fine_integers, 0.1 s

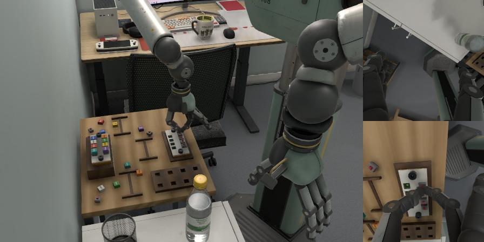R 298 -208 866, 0 0 -100, -89 46 0, 0, tips 0 -6 144, 23 95 136, 0 6 147, -23 94 136. L 484 308 1095, 0 0 -100, 0 -100 0, 126, tips 0 76 145, 23 -74 147, 0 -74 147, -23 -74 147. Camera 935 525 1629, -53 -60 -60, -76 65 1
29839,-20802,86616,16351,-26795,51,0,0,-642,14417,2303,9490,13576,0,574,14699,-2303,9411,13578,48413,30822,109508,31414,0,-27,12610,0,7572,14487,2303,-7407,14654,0,-7407,14654,-2303,-7407,14654

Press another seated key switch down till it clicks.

29800,-20788,85464,16355,-26785,64,0,0,-542,14317,2303,9190,13776,0,74,14399,-2303,8712,13978,48435,30849,109467,31402,11,-29,12610,0,7572,14487,2303,-7407,14654,0,-7407,14654,-2303,-7407,14654
